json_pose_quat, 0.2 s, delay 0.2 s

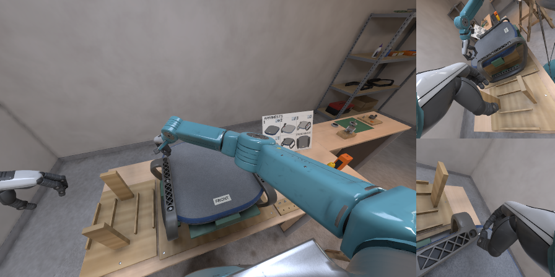R 595 39 293, 0 0 -100, 87 50 -1, 0, tips 18 35 106, 19 55 108, 6 44 67. L 424 372 385, 0 0 -100, -39 92 0, 50, tips 15 -14 124, 21 -79 125, 4 -79 125. Base. Head -17 41. Camera 102 -24 787, 72 -22 -66, -30 -95 0
{"right": {"position": [0.595, 0.039, 0.293], "rotation": [0.001, -0.501, -0.865, 0.003], "gripper": 0.000, "thumb": [0.018, 0.035, 0.106], "index": [0.019, 0.055, 0.108], "middle": [0.006, 0.044, 0.067]}, "left": {"position": [0.424, 0.372, 0.385], "rotation": [0.000, -0.201, 0.980, 0.000], "gripper": 0.050, "thumb": [0.015, -0.014, 0.124], "index": [0.021, -0.079, 0.125], "middle": [0.004, -0.079, 0.125]}, "base": [0.000, 0.000, 0.000], "head": [-0.302, 0.721]}

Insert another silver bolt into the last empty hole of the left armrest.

{"right": {"position": [0.597, 0.043, 0.273], "rotation": [-0.002, -0.501, -0.866, 0.001], "thumb": [0.018, 0.038, 0.105], "index": [0.019, 0.052, 0.107]}, "left": {"position": [0.424, 0.371, 0.386]}, "head": [-0.303, 0.720]}
